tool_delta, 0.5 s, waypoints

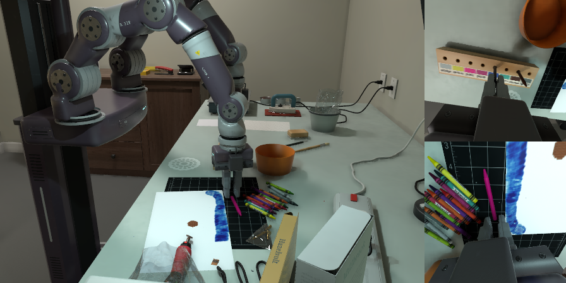R 46 422 787, 0 100 0, -98 0 -19, 16. L 67 327 1074, 0 100 0, -13 0 -99, 7. Base. Camera 442, 0 34 94, 100 1 0

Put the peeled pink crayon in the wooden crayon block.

R499500507500500500500 L500501506500500500499 B500500500
